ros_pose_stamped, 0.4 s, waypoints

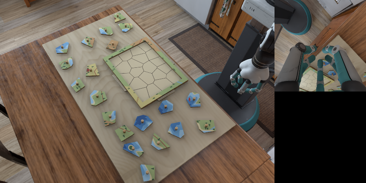R 474 199 162, 0 -1 -100, 98 -21 0, 34, tips 0 -29 147, 22 -7 147, 13 19 147, -14 19 147, -22 -7 147. Base. Camera 1098 379 907, -28 -45 -85, -84 55 -1
pose: {position: {x: 0.4740, y: 0.1989, z: 0.1617}, orientation: {x: 0.777, y: 0.630, z: -0.005, w: 0.005}}
gripper: {position: 0.0343}
thumb: {thumb_x: 0.0000, thumb_y: -0.0294, thumb_z: 0.1466}
index: {index_x: 0.0220, index_y: -0.0071, index_z: 0.1468}
middle: {middle_x: 0.0135, middle_y: 0.0185, middle_z: 0.1468}
ring: {ring_x: -0.0136, ring_y: 0.0188, ring_z: 0.1468}
little: {little_x: -0.0220, little_y: -0.0073, little_z: 0.1468}
base: {forward: 0.0000, left: 0.0000, turn_left: 0.000}

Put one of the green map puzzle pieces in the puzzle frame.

pose: {position: {x: 0.4782, y: 0.2612, z: 0.1289}, orientation: {x: 0.848, y: 0.531, z: -0.003, w: -0.001}}
gripper: {position: 0.0172}
thumb: {thumb_x: 0.0000, thumb_y: -0.0223, thumb_z: 0.1467}
index: {index_x: 0.0189, index_y: -0.0066, index_z: 0.1468}
middle: {middle_x: 0.0122, middle_y: 0.0157, middle_z: 0.1468}
ring: {ring_x: -0.0112, ring_y: 0.0160, ring_z: 0.1468}
little: {little_x: -0.0189, little_y: -0.0066, little_z: 0.1468}
